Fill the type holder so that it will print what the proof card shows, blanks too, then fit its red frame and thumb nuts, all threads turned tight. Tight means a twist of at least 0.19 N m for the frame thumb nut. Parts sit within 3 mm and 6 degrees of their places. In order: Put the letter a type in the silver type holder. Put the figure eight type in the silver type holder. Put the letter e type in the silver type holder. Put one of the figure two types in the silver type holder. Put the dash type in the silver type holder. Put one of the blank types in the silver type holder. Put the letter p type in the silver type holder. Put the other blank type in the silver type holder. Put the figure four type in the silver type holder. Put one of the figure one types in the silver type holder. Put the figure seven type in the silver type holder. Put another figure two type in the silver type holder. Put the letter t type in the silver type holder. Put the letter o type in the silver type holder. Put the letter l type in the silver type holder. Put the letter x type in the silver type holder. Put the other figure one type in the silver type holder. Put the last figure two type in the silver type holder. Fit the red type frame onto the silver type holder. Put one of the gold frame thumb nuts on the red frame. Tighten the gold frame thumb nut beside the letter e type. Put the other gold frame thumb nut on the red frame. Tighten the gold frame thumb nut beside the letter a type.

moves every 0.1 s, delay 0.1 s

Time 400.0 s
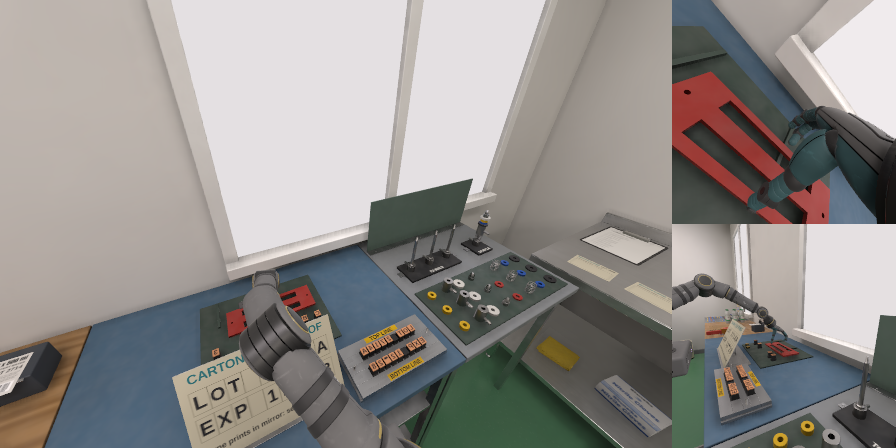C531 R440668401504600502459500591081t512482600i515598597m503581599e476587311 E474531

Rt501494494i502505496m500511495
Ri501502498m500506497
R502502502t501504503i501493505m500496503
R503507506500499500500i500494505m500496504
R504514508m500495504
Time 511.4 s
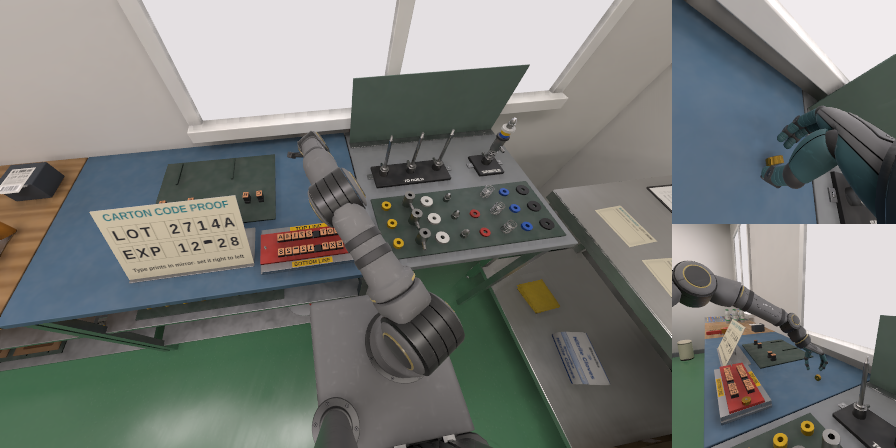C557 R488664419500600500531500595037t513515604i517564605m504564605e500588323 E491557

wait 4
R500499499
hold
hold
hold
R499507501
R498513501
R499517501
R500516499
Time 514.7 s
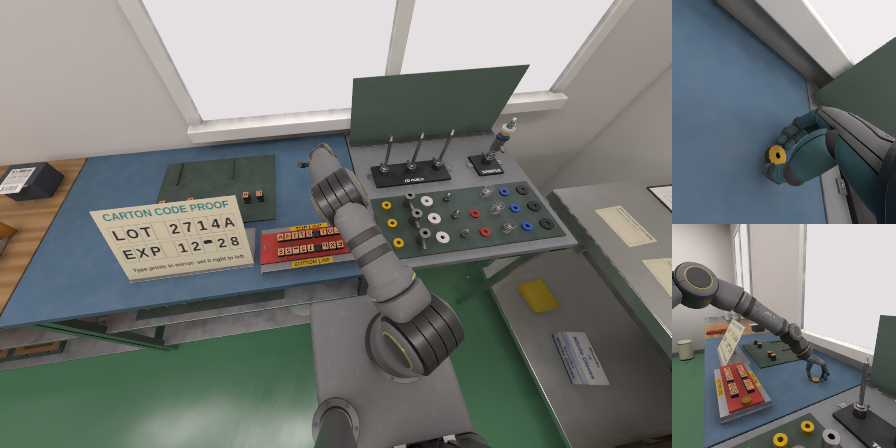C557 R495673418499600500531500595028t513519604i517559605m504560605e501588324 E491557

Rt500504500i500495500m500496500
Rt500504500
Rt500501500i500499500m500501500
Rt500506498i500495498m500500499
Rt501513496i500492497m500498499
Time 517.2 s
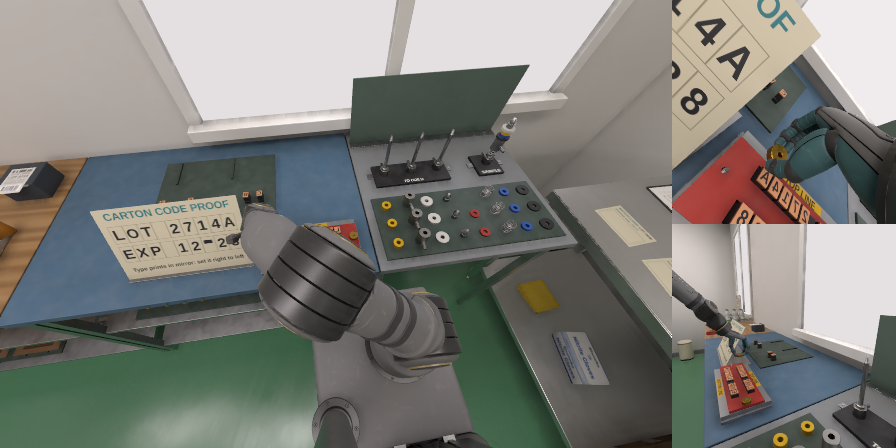C557 R450653345500600500479500598018t513524604i517554605m503556605e495556273 E491557

R489507480
R495504491500498500500
hold
hold
hold
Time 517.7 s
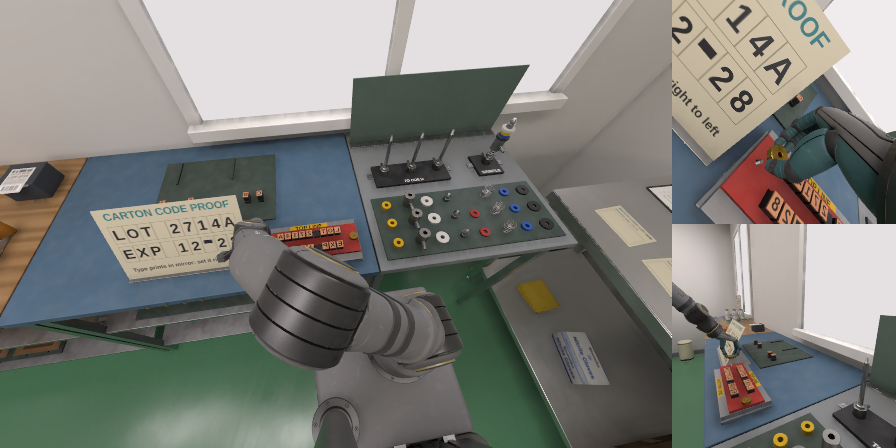C557 R446655339500600500474500597018t513524604i517554605m503556605e494557268 E491557

hold
hold
hold
R502499501
hold
hold
R501500501
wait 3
R500507500
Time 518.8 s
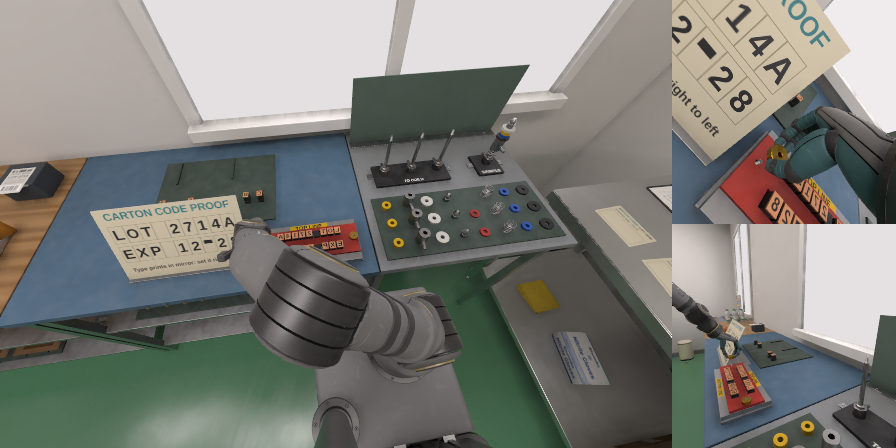C557 R446655339500600500474500597018t513524604i517554605m503556605e494557268 E491557

R500514500
R500519499
R500518500
R500514500
R500510501
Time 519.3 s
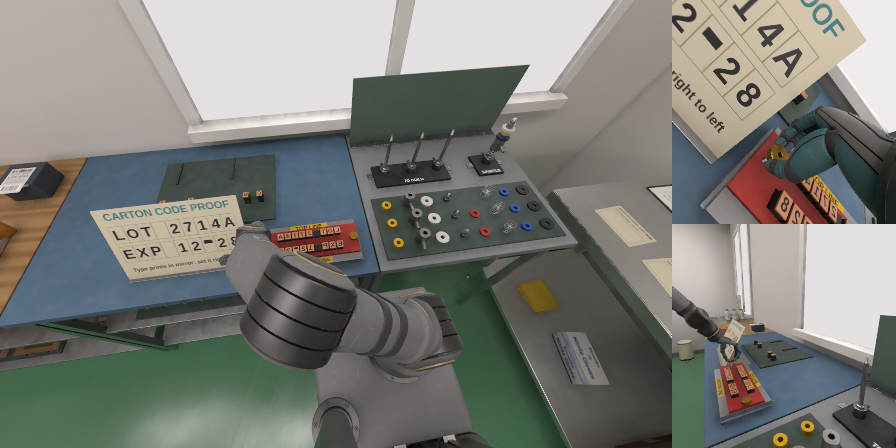C557 R446660338500600500474500597018t513524604i517554605m503556605e491560268 E491557

R501509501
R501508501
hold
hold
hold
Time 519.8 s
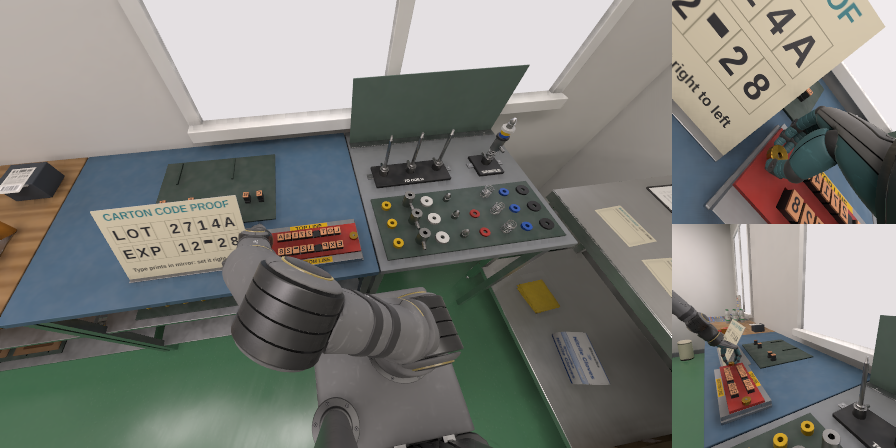C557 R446664338500600500474500597018t513524604i517553605m503555604e488562268 E491557

hold
R501501501500511500500t500513496i500492497
R502501502500524500500i500492498
R502501502500541500500t500512497e483519489
R502501502500553500500
R502501502500561500500i499493498
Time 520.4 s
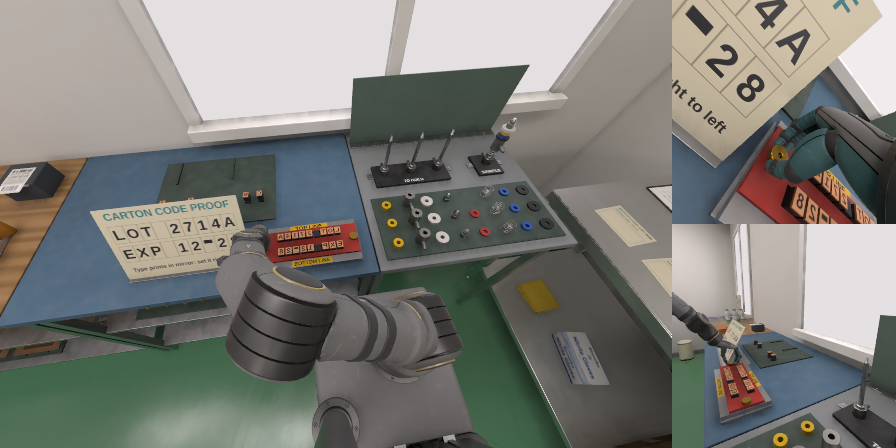C557 R446664339500600500492500600018t513524604i518553605m503555604e486565266 E491557

R502501502500562500500t500512497
R502501501500556500500t500511497i500495498m501497499
R502501500500544500500t500508498i500496499m501498499
R502500500499520500500t501503500i500499500m500499500
R501499500499497500500t501500500i500501500m499500500
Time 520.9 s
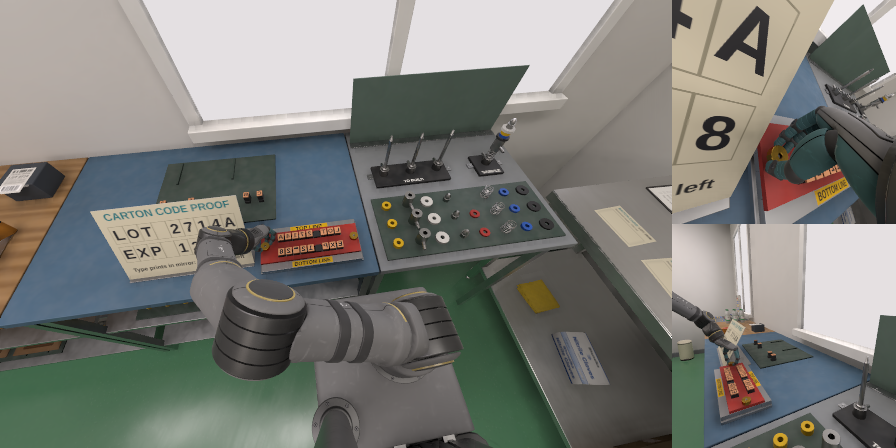C557 R446664339500600501561500579019t512523604i518553605m504555604e478576267 E491557

R501498500499475500500t501499500i500501500m499501500
R501497499500462500500t500498500i500502500m500502500
R501498499500454500500t500498500i500502500m500503500
R501499499500452500500t500496500i500504500m500504500
R500502499500457500500t500496500m500502500
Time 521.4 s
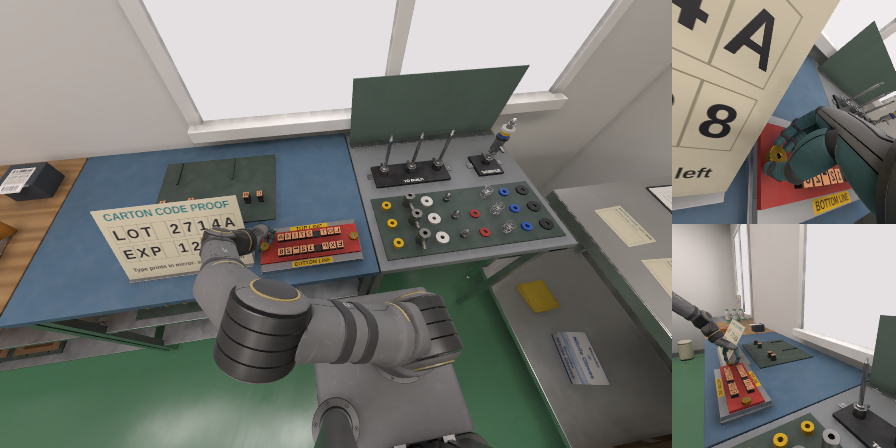C557 R446664339500600500541500591024t513520605i518555605m503557604e480571266 E491557

R501503500500465500500t500498500i500501500m500499500
R501503502500477500500t500501500i500501500m500499500
R502502506t500499500i500504500m500503501
R502501508t500497500i500506500m500505501
R501500510t500498500i500503500m500503501
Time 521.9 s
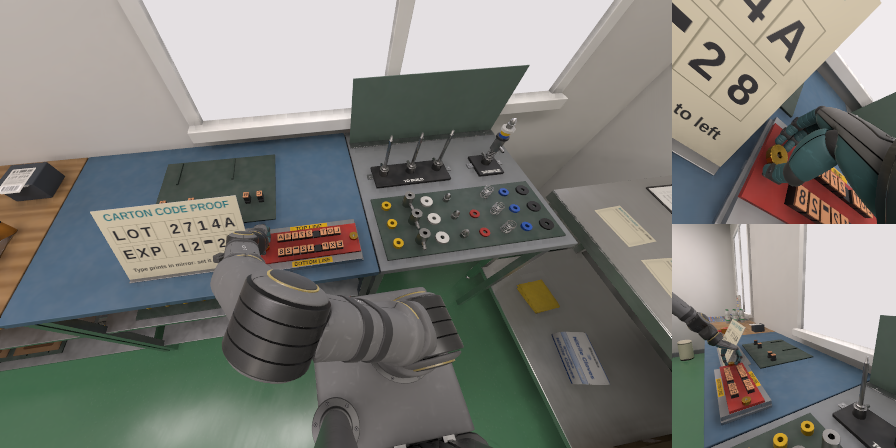C557 R446664339500600500497500600028t513518605i518559605m503559605e485565266 E491557

R496499510t500496500i500505500m500505500
R491500512t500497500i500503500
R489500515
R490500517
R495500519t502505499
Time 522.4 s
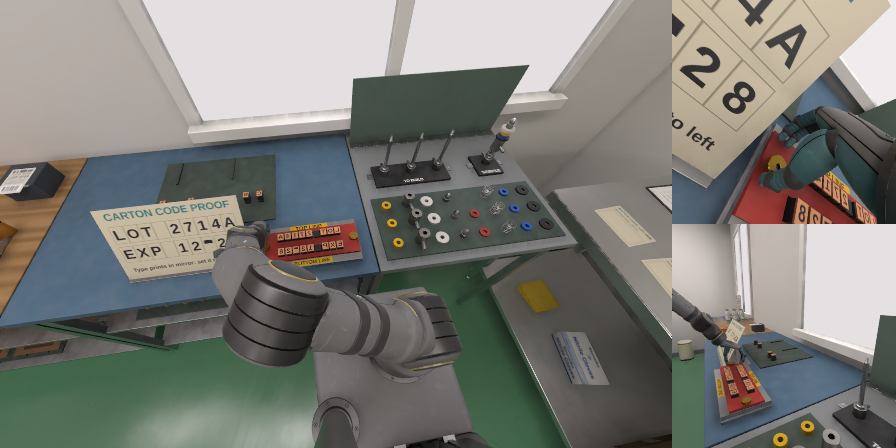C557 R444665343500600500496500600045t511508605i518565605m503565605e484566270 E491557

R502500519t501508499
R509499517t500510499
R514499514t497510499
R518499507
R519500501t494504500
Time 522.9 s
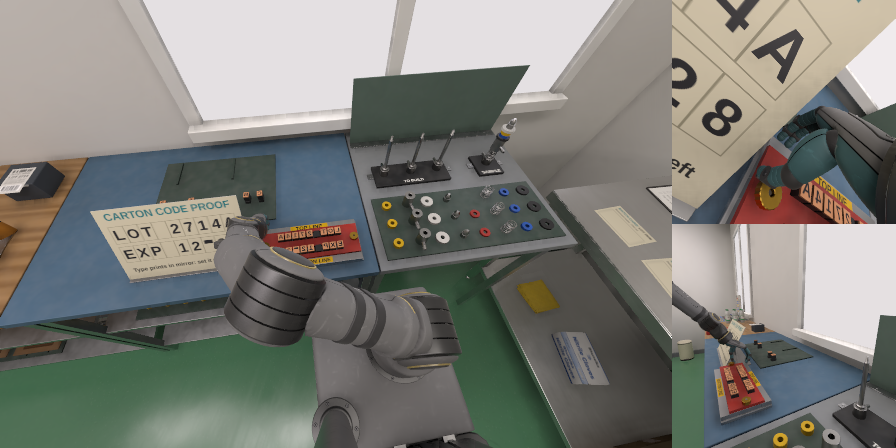C557 R444665349500600500496500600039t518514604i518565605m503566605e484567274 E491557

R517501493t494501500
R512500488t496499501
R506500485t497496501
R500499484t500495501
R493500485t502494501
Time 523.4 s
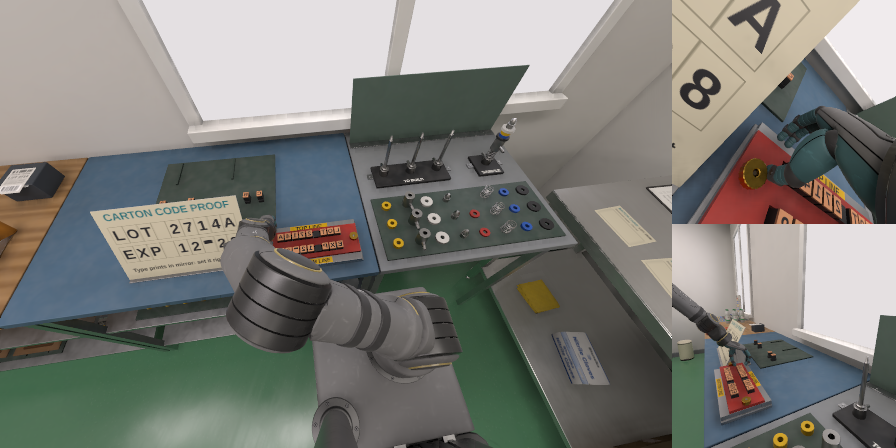C557 R450665347500600500496500600034t510519604i518565605m503566605e485565271 E491557

R488500488t504493501
R484500493t505493501
R482500500t507494500
R483500507t510498500
R487500514t510502500
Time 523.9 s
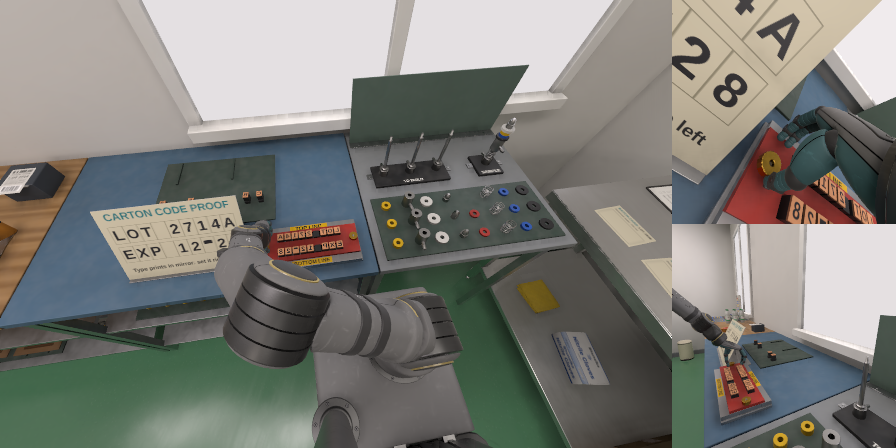C557 R446665343501600500496500600045t507508604i518565605m503566605e484566269 E491557

R494500518t508506500
R501499519t504508500
R508499516t501508500
R513499512t498506500
R516500506t496505500
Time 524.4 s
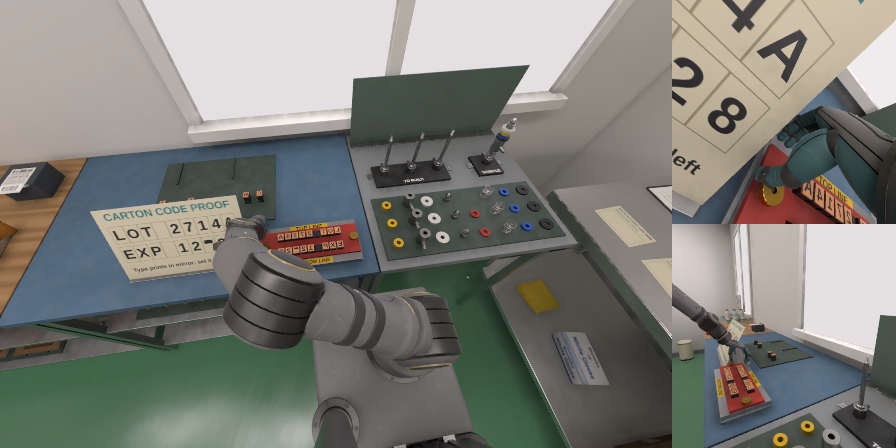C557 R444665348500600500496500600042t519511604i518565605m503566605e483567273 E491557

R518500500t494503500
R517500494t493501500
R514500488t492498500
R507501484t493495500
R500501482t494493500
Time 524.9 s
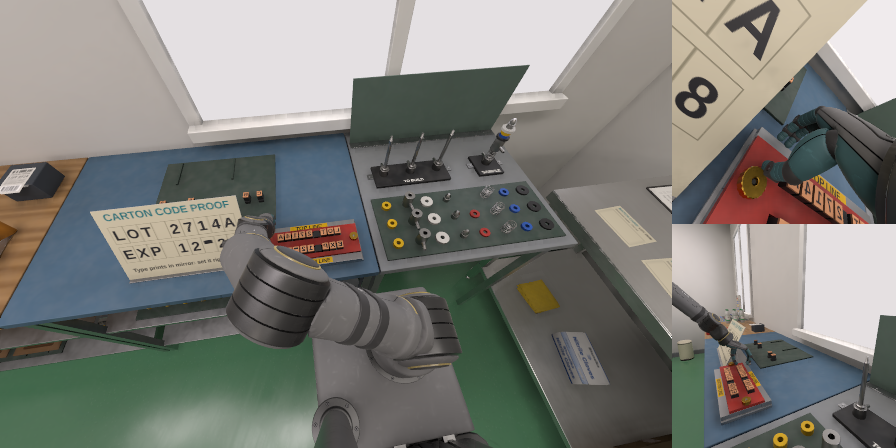C557 R449665348500600500497500600033t515520604i518565605m503566605e485566272 E491557

R493501484t497491500
R488500487t500490501
R484500493t502491501
R482500500t505493501
R483500507t508497501
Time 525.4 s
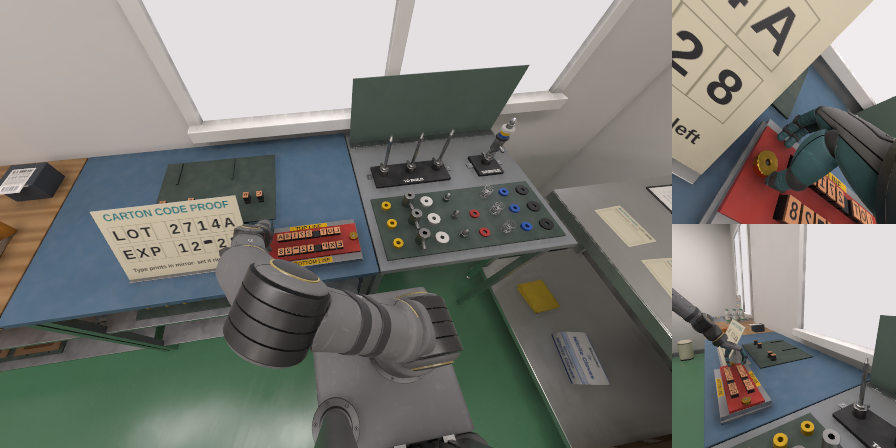C557 R447665343500600500496500600042t505511604i518565605m503566605e484566269 E491557

R487500513t509501501
R494499517t509506501
R501499518t506510500
R508499517t504512500
R513500513t500512499
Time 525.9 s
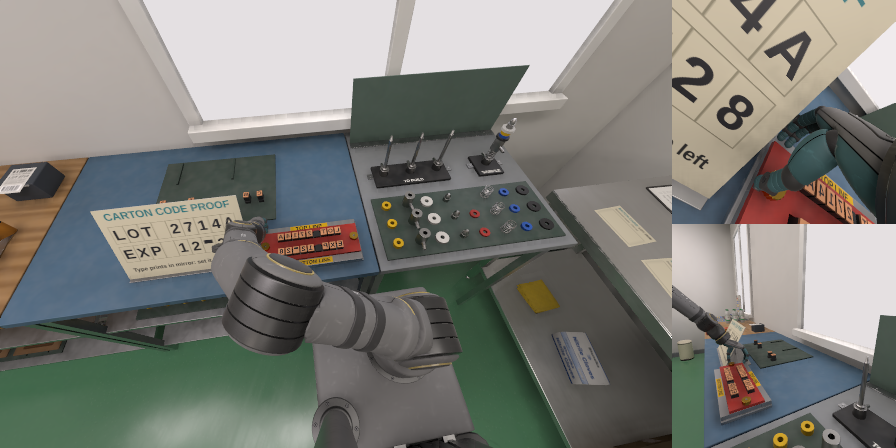C557 R443665347500600500496500600049t516504605i518565605m503566605e483568272 E491557

R517500507t497510499
R519500501t495507499
R517500494t493503500
R513500488t493500501
R506500484t494497501
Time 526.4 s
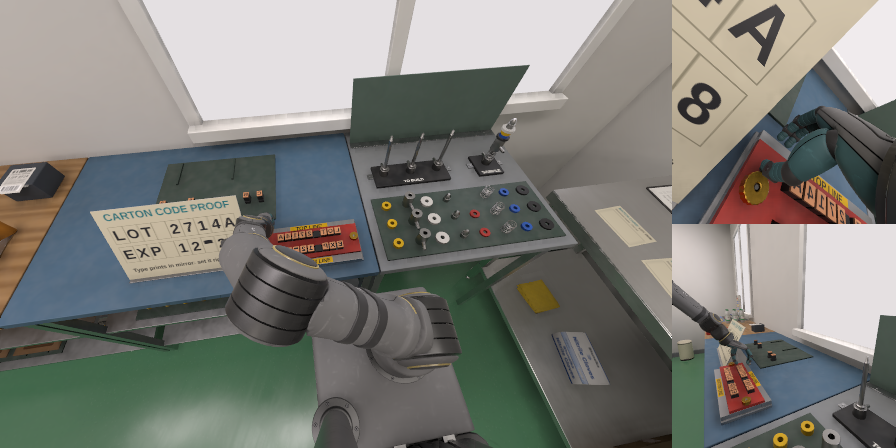C557 R448665349500600500497500600034t516519603i518565605m503566605e484566273 E491557

R500500483t496495501
R493500485t497492501
R488500487t500490501
R486500487t502490501
R487500487t506491501
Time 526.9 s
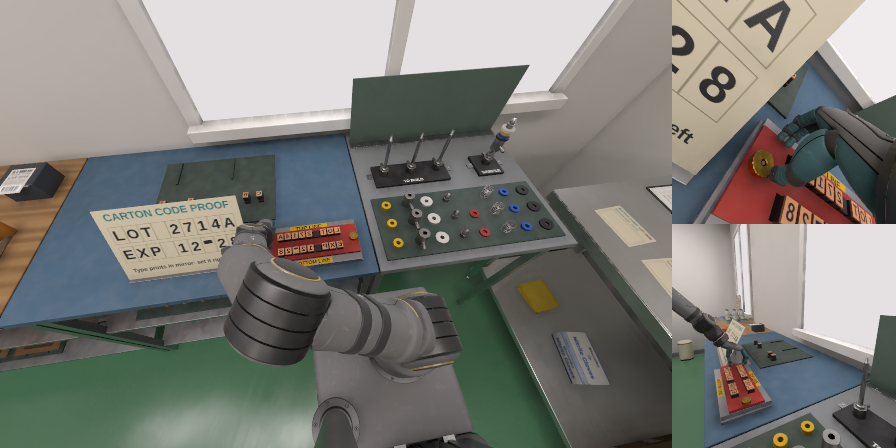C557 R449665344500600500496500600035t506518604i518565605m503566605e484566269 E491557

R490500489t509495500
Rt508498500
Rt503502500
Rt500504500
hold
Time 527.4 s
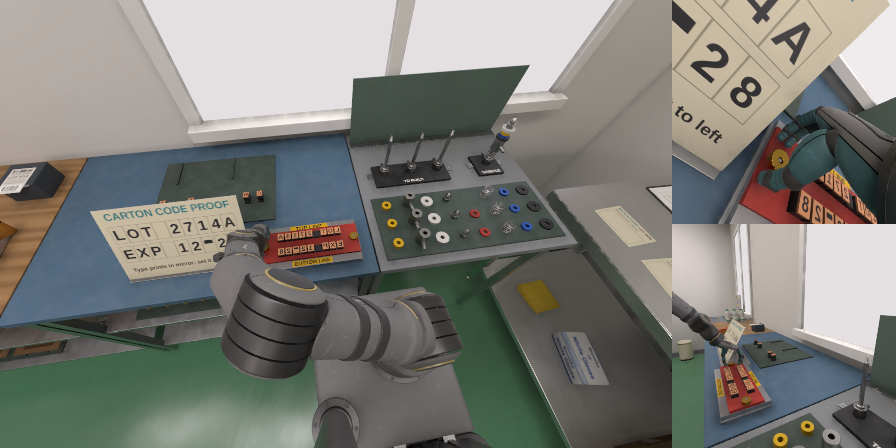C557 R445665340500600500496500600044t514509604i518565605m503566605e484566267 E491557

hold
R504499506
R506500510
R502500512
R494500511
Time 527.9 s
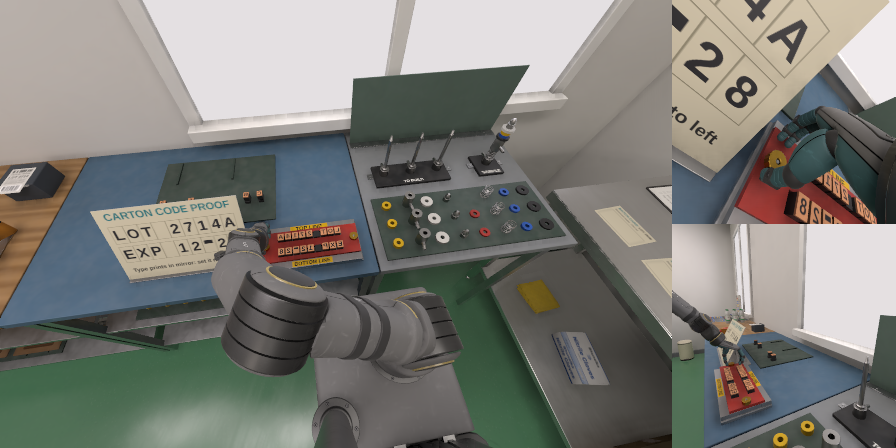C557 R446665341500600500496500600041t513512605i518565605m503566605e484566267 E491557

R490500513
R490500515t500506500
R495500518t500508500
R502500519t500510500
R509500517t499510499
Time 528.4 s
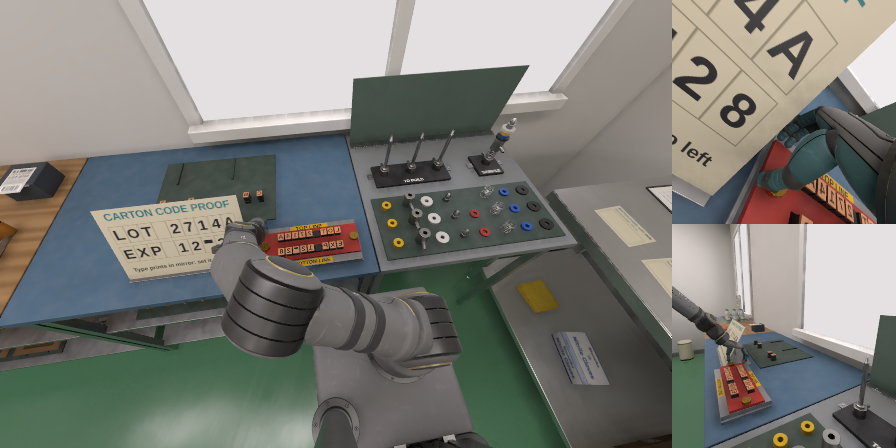C557 R443665346500600500496500600045t515508605i518565605m503566605e483568271 E491557

R514500514t497509499
R518500507t495507499
R519500501t494503499
R517500494t495500500
R512499489t498497500
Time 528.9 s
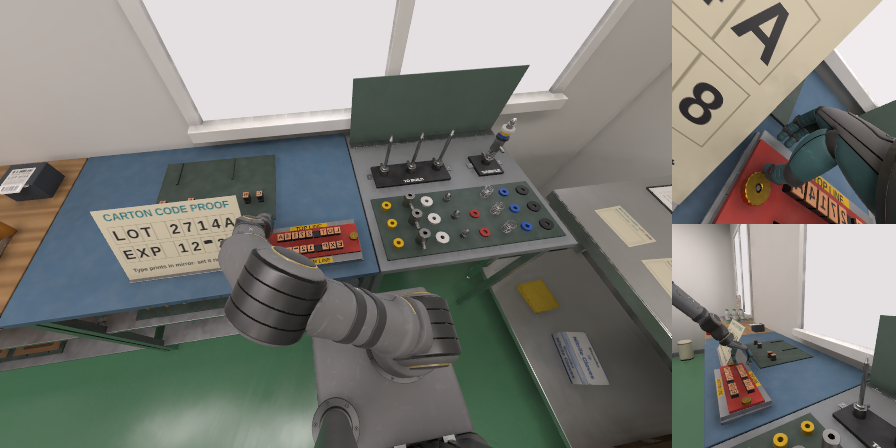C557 R448665349500600500496500600034t512519604i518565605m503566605e483567274 E491557

R506500485t500495501
R500499484t502495501
R493500485t502494501
R488500488t503493501
R484500493t504493500
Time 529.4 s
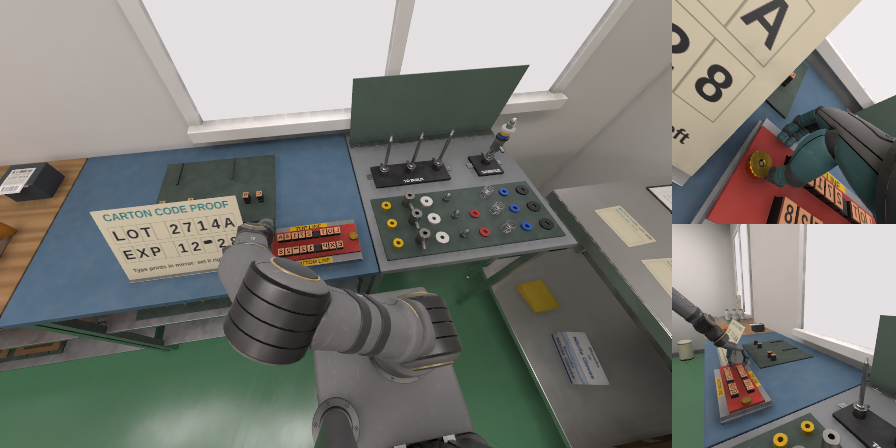C557 R449665344500600500496500600037t508516604i518565605m503567605e484566269 E491557

R481500500t508494500
R482500507t510498500m501499500
R486500513t510503501
R494500518t507507500
R501500519t504508500
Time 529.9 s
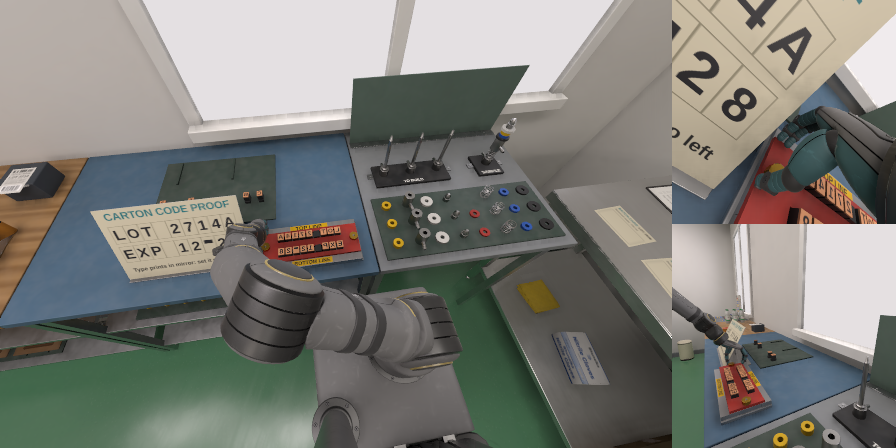C557 R443665345500600500496500600046t516506604i518565605m504565605e483567270 E491557

R508500516t501507500
R513499512t498506500m499500500
R516499506t496504500
R519500500t494503500
R517500494t493501500
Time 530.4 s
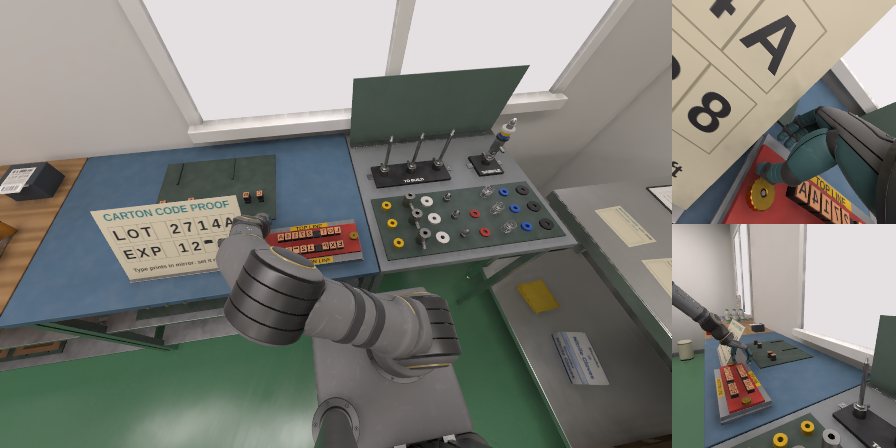C557 R446665349500600500497500600037t519516604i518565605m503565605e483567274 E491557

R514500488t493499500
R507500484t493496500
R501500482t495494501
R493500484t497492501
R488500487t500491501
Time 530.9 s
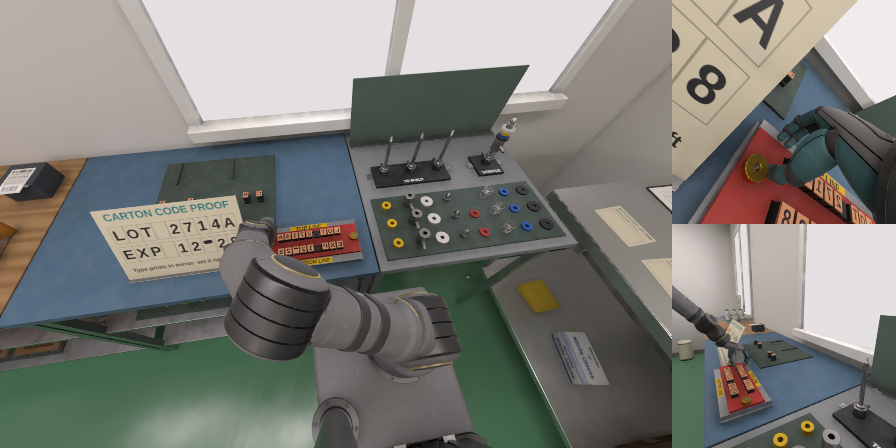C557 R450665345500600500497500600034t509519604i518565605m503565605e484566270 E491557

R484500493t502491500
R482500499t505493500
R483500507t508496501
R486500513t510501501
R493500517t510506501
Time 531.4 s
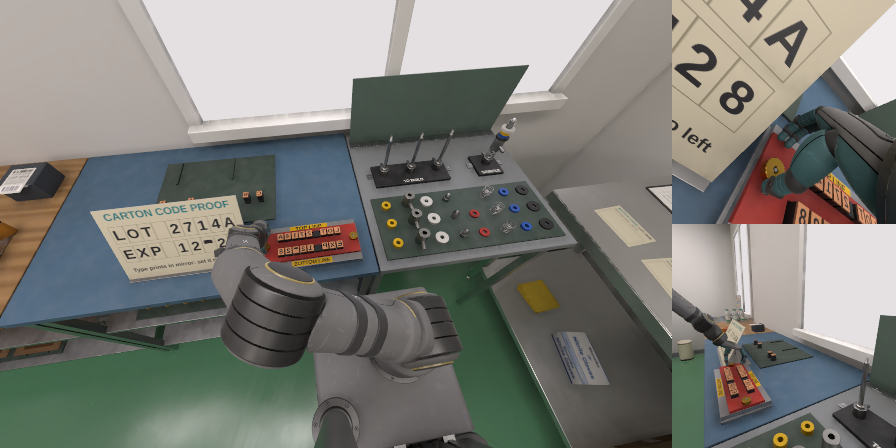C557 R444665344500600500496500600050t507503604i518565605m503565605e483567269 E491557

R500500519t508510500
R508500517t504512500
R513499513t500512500
R517499507t497511500
R519500501
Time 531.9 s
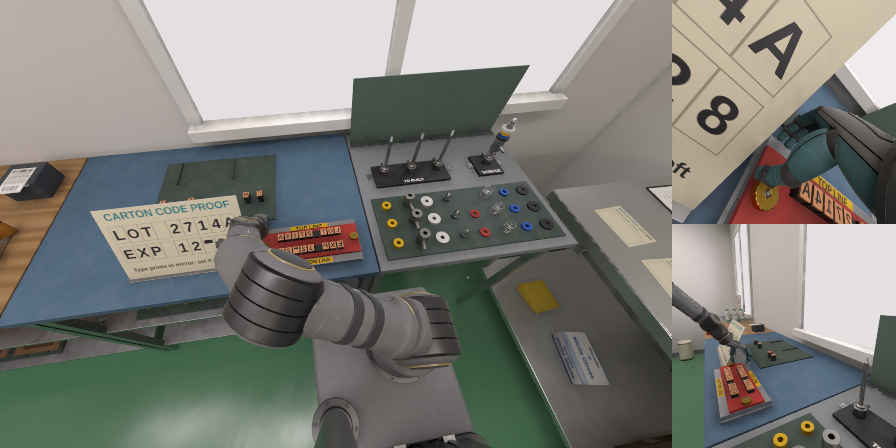C557 R445665349500600500497500600040t520513605i518565605m503565605e483568273 E491557

R517500494t494504499
R512500488t495500499
R506500484t495497500
R500500483t496495500
R493500485t498493501
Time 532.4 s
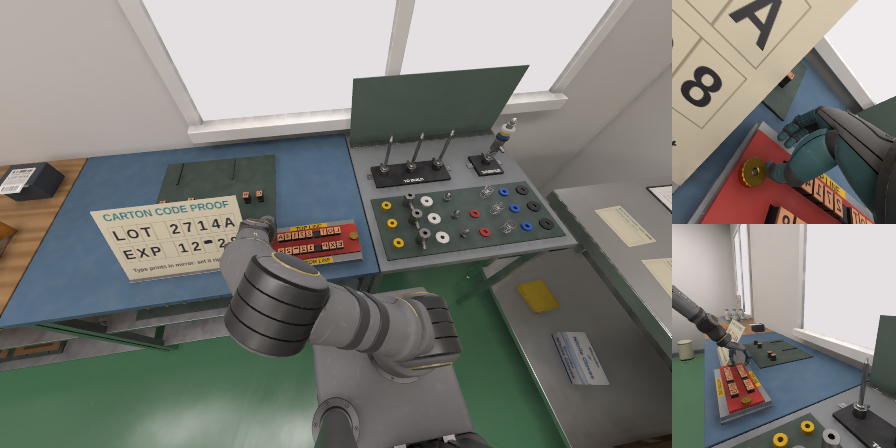C557 R450665346500600500496500600032t512521603i518565605m503565605e484566271 E491557

R488500487t500491501
R486500487t502490501
R486500486t506491501
R489500489t509494501
Rt509498501
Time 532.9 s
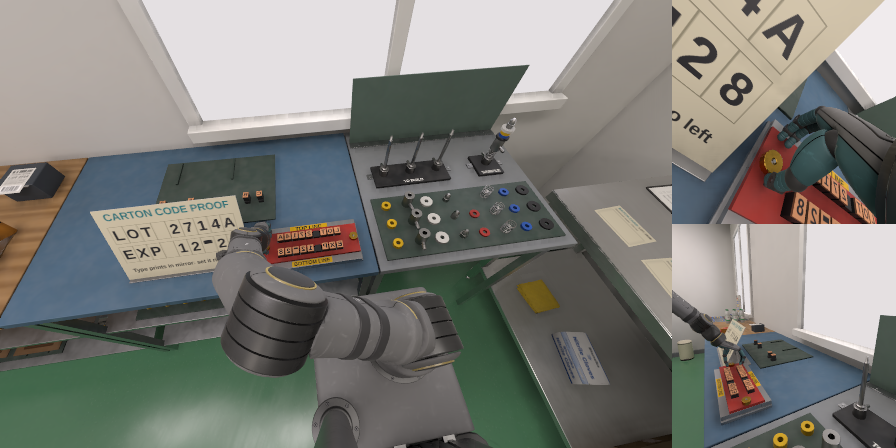C557 R446665341500600500496500600043t509510604i518566605m503565605e484566267 E491557

Rt503502500
Rt500504500
Rm501501500
hold
R501500500500499500500t499503500i500497500m500498500
R503499498500495500500t499505500i500495500m500495500
R505499496500490500500
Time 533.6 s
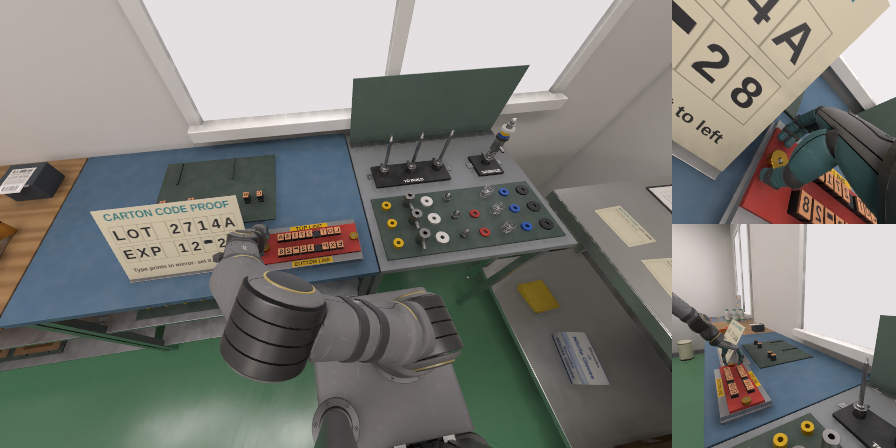C557 R445665340500600500496500600041t513513604i518566605m504566605e484567266 E491557

R505498496500483500500t500507499i500496500m500498500
R504498498500478500500t501514497i500492498m500496499
R502499499500478500500t502519495i500488497m500494498
R501502500500481501500t500497501i500502501m500500501
R501502501500488501500t499493502i500506502m500502501
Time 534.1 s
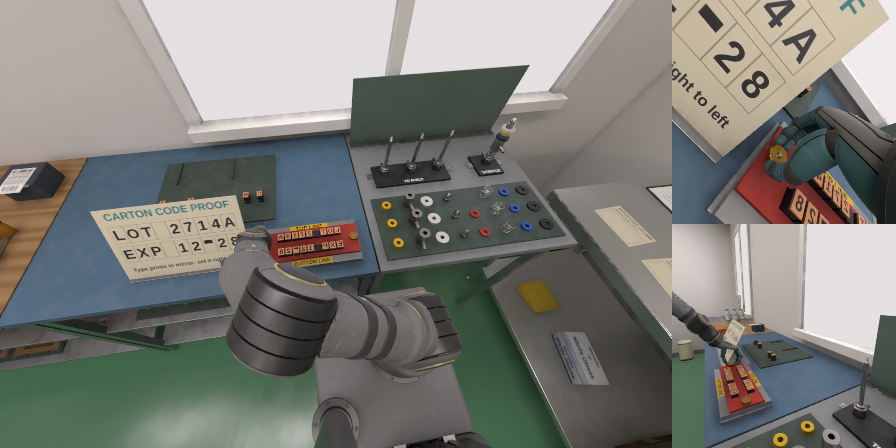C557 R446665339500600500476500597021t514523603i518555604m504559604e487563268 E491557

Rt499492502i500508502
Ri500504500
Rt499496500
Rt499496500
Ri500499500
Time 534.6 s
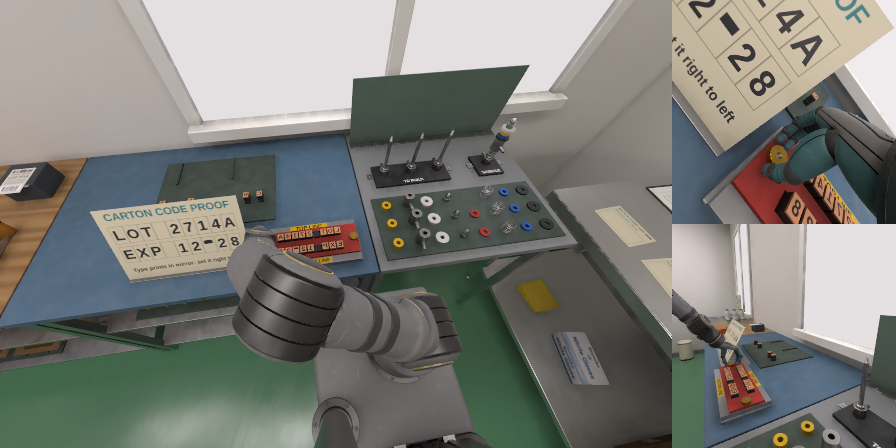C557 R446665339499600500466500594031t513518605i518562605m504561605e488562270 E491557

Rt499500500i500498500m500499500
Rt500505500
Rt501511498i500495499m500497499
R502501501t501517496i500491498m500495499
Rt501519494i499489497m500493498
R501500502500500500500t501516495
R501500502500502500500t501516495i499492498m500495499
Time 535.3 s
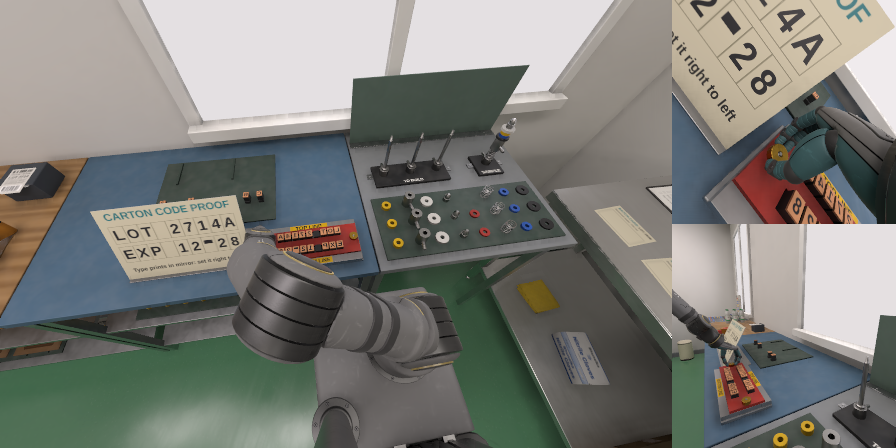C557 R446665338500600500466500594019t513524603i518555604m504556604e488562270 E491557

R501500503500512500500i500492498m500496499
R501500503500526500500
R501500503500543500500t501516495e483521482
R501500503500557500500
R502500503500566500500
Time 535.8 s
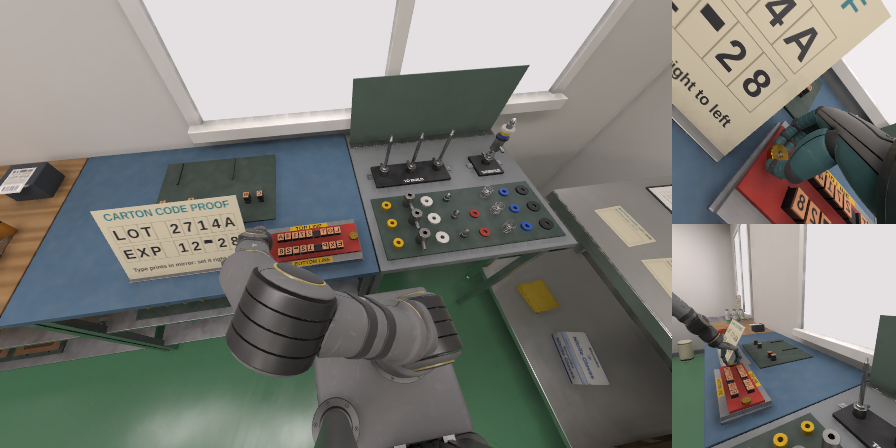C557 R446665339500600500485500599018t513524604i518554604m503555604e486564267 E491557

R502500503500568500500
R502500502500561500500
R503500502500548499500t502513496i500496499m500497499
R503499501500525499500t501504499i500499500m500499500
R502498501500502499500t500499500i500501500m500501500
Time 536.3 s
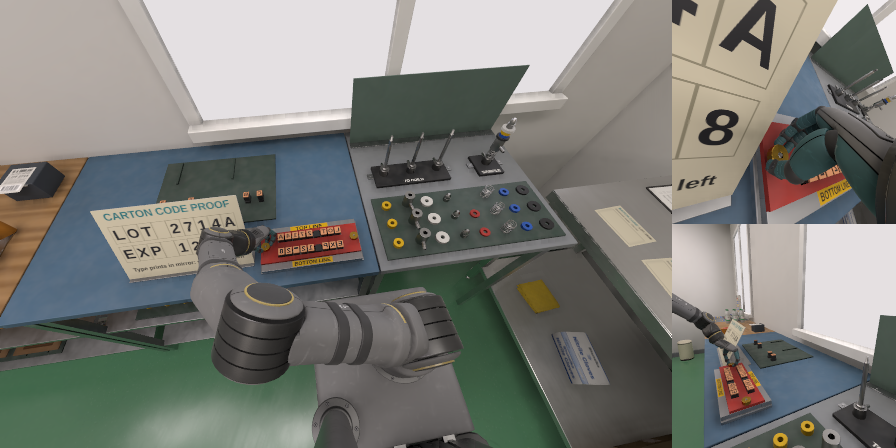C557 R446665339499600500560500580018t512524604i518553604m503555604e477576267 E491557

R502497501500481500500t500499500i500501500
R501496500500468500500t500499500i500502500m500502500
R501496500500461500500t500499500i500503500m500503500
R501497499500459500500t499498500m500503500
R501498499500458500500i500501500
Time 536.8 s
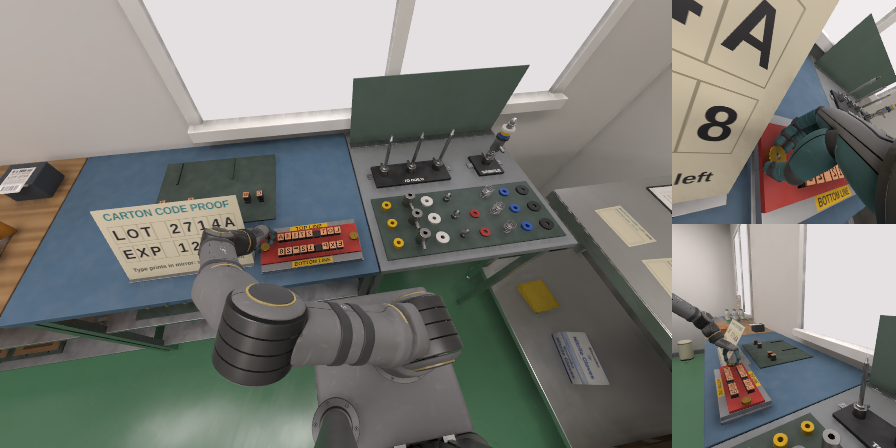C557 R446664339500600500546500589024t513520604i518556604m503557604e479573265 E491557

R501499499500458500500t499499499
R500500499500457500500i500501500m500501500
R500501500500458501500t500503500i500501501m500499501
R500503500500464501500i500498501m500497501
R501504500500471501500i500498501m500496501
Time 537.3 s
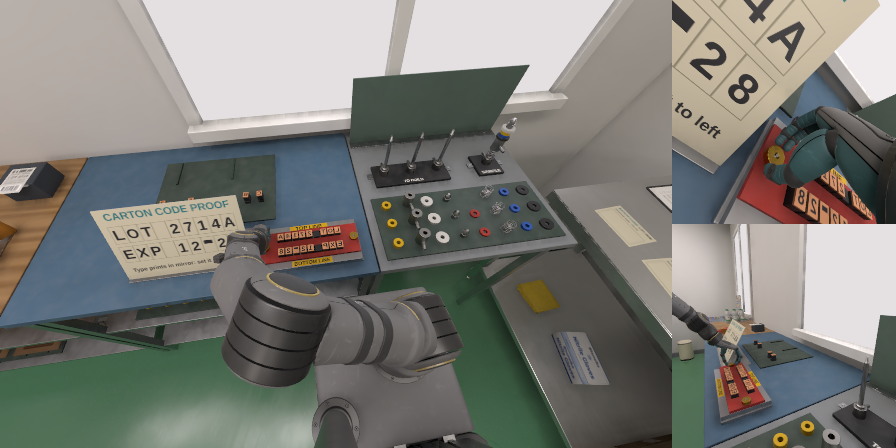C557 R446664339501600500492500600027t512519604i518558604m503559605e486565266 E491557

R501503500500482500500t500500501i500501500m500501500
R501502500500490500500t501506499i499498499m500500499
Rt501513497i499494498m500498499
Rt502518495i499490497m500495498
Rt501516495
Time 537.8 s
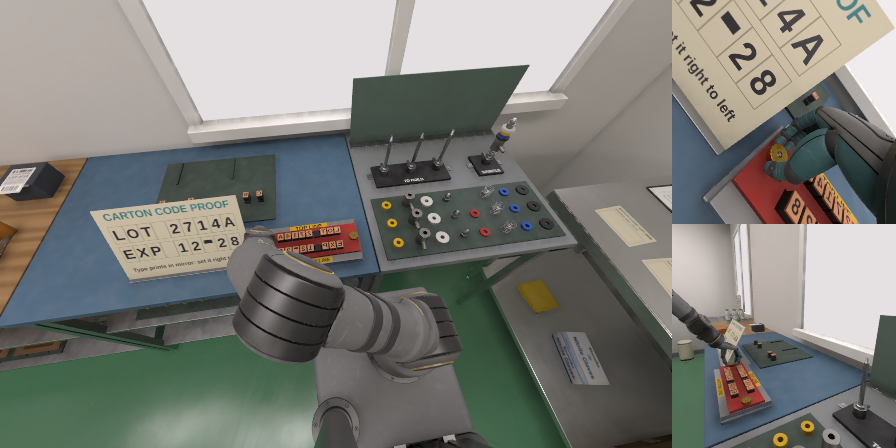C557 R446665338500600500465500594022t513522604i517555605m503557605e488562270 E491557

Rt502517495i500489497m500495499
R501500502500503500500
R501500502500513500500
R501501503500527500500
R501501503500543500500
R501501503500557500500
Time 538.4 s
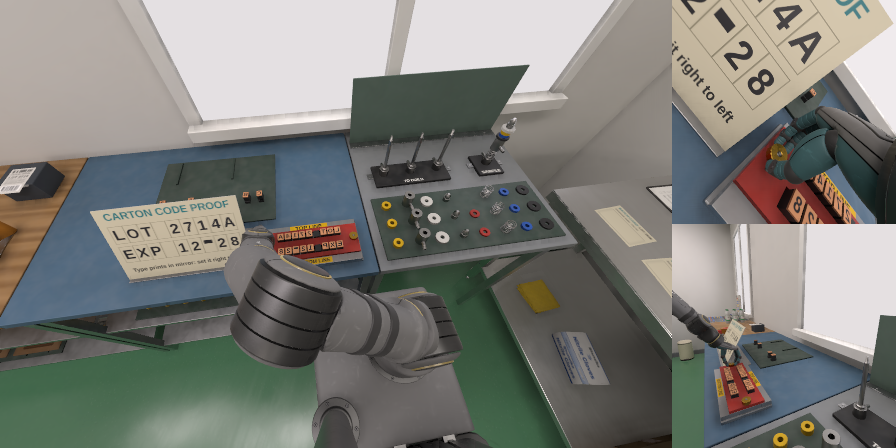C557 R446665339500600500474500597018t513523604i518554605m503554605e487563268 E491557

R501500503500565501500t502515496i499492498m501498499
R501501502500568500500t502514496i499493498
R501501502500561500500t503513496i499494498
R502501501500548500500t502510498i500496499m500499500
R502500501500525500500t501504500i500499500m500499500
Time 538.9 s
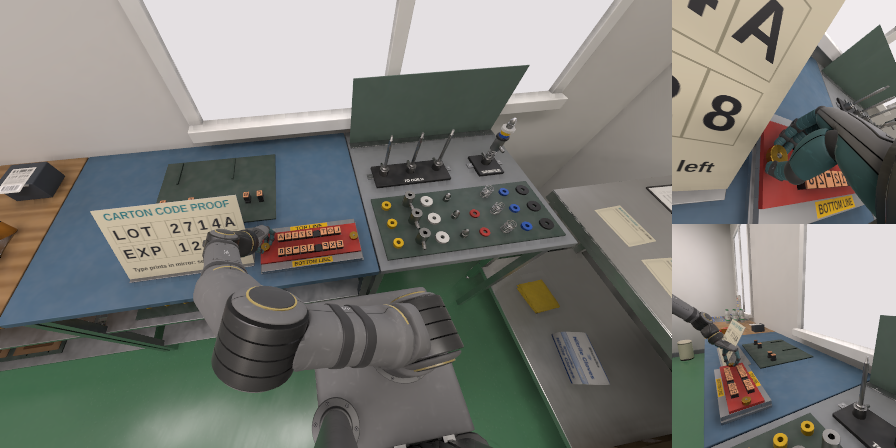C557 R446665339500600500550500587019t511522604i518553604m504554605e478575265 E491557

R502498500500502500500t500499500i500501500m499500500
R501497500500481500500t500499500i500502500m500501500
R501496500500468500500t500498500i500503500m500502500
R501496500501461500500t500498500i500503500m500503500
R501497500501459500500t500497500i500504500m500504500
